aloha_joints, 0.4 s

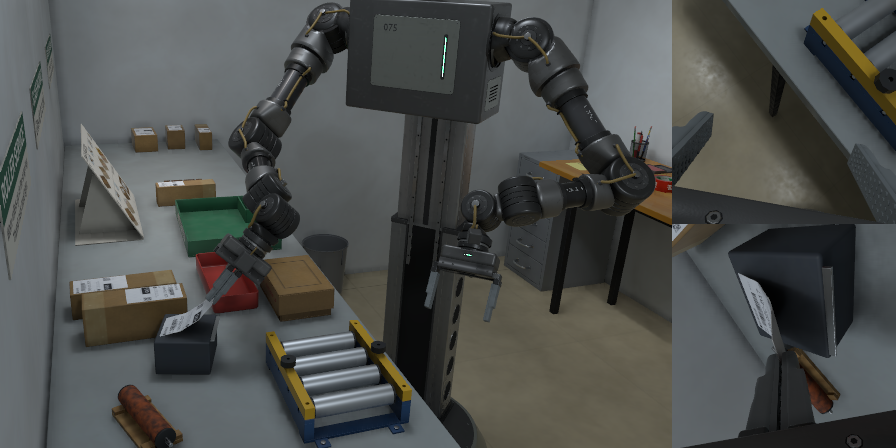R joints 45 12 -66 64 -3 -73 22, 690 -174 945, 60 -34 -72, -40 66 -64, 0. L joints 23 45 -53 114 -35 -67 -85, 485 274 952, 58 3 -82, 0 -100 -4, 110. Torso joints 946. Base. Camera 1660 596 1570, -83 -43 -35, -47 88 4
[0.393, 0.786, -0.923, 1.989, -0.618, -1.167, -1.476, 1.00, 0.780, 0.201, -1.158, 1.111, -0.047, -1.277, 0.384, 0.00, 0.946, 0.000, 0.000, 0.000]

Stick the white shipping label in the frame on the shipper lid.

[0.393, 0.786, -0.922, 1.991, -0.619, -1.169, -1.475, 1.00, 0.773, 0.257, -1.036, 1.320, -0.127, -1.415, 0.323, 0.00, 0.946, 0.000, 0.000, 0.001]
